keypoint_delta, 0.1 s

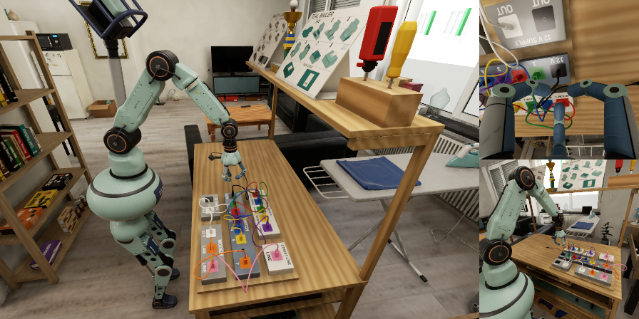R -33 615 880, 3 100 -6, 51 3 86, 29, tips 0 -22 132, 19 11 132, -20 12 133. Base. Camera 1580, 0 50 87, 100 0 0

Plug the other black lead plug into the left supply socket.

R503498508496501505497499504t500501499i500500500m500500500 B500500500
